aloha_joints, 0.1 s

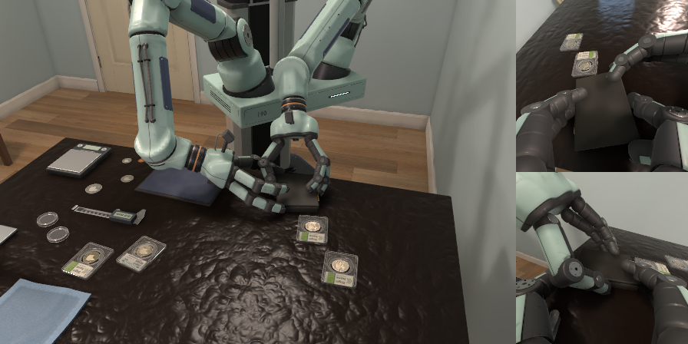R joints 42 39 0 98 -98 -80 141, 601 -365 29, 47 81 -35, 88 -47 10, 99, tips 0 -62 177, 15 41 178, -15 77 178. L joints -37 65 17 88 85 -42 12, 626 -330 26, 64 -35 -68, -57 -82 -11, 74, tips 0 53 176, 15 -33 176, -15 -55 178. Torso joints 358. Camera 1291 -773 590, -74 39 -55, 47 88 -1
[-0.641, 1.135, 0.301, 1.531, 1.479, -0.735, 0.211, 0.49, 0.000, 0.053, 0.176, 0.015, -0.033, 0.176, -0.015, -0.055, 0.178, 0.732, 0.689, -0.005, 1.709, -1.708, -1.390, 2.459, 0.65, 0.000, -0.062, 0.177, 0.015, 0.041, 0.178, -0.015, 0.077, 0.178, 0.358]

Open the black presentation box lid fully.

[-0.642, 1.139, 0.299, 1.529, 1.481, -0.738, 0.209, 0.39, 0.000, 0.037, 0.175, 0.015, -0.033, 0.176, -0.015, -0.030, 0.175, 0.700, 0.655, -0.024, 1.721, -1.735, -1.358, 2.480, 0.30, 0.000, -0.032, 0.174, 0.015, 0.028, 0.175, -0.015, 0.041, 0.179, 0.358]
